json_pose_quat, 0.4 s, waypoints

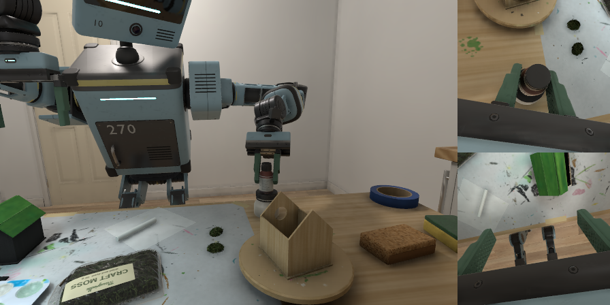R 493 -98 1003, 0 0 -100, 0 -100 0, 110. L 454 378 847, 63 -22 -75, -33 -94 -1, 33. Camera 1010 232 1030, -97 10 -20, 11 99 -3
{"right": {"position": [0.493, -0.098, 1.003], "rotation": [0.000, -1.000, 0.000, 0.000], "gripper": 0.110}, "left": {"position": [0.454, 0.378, 0.847], "rotation": [0.057, 0.921, -0.159, 0.351], "gripper": 0.033}}

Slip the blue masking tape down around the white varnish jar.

{"left": {"position": [0.454, 0.378, 0.846], "rotation": [0.057, 0.921, -0.158, 0.350], "gripper": 0.052}}
